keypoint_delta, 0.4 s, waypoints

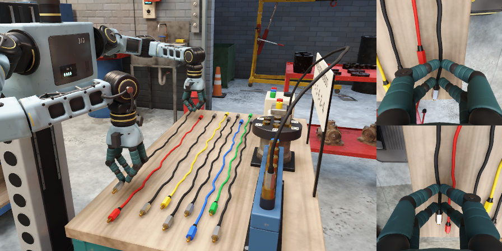R -152 373 679, 1 100 0, 96 0 -28, 0, tips 19 -6 131, 19 7 132, -19 9 132, -19 -8 132. L 27 375 1256, 1 100 1, -93 0 36, 0, tips 19 10 128, 19 -6 128, -19 -13 130, -19 6 129. Base. Camera 417, 0 34 94, 100 0 0

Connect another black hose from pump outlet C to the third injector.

R500498499499501501499501501t500535474i500453454m500453455r500546456 L501499500499501500499501500t500481489i500531477m500537475r500466474 B500500500
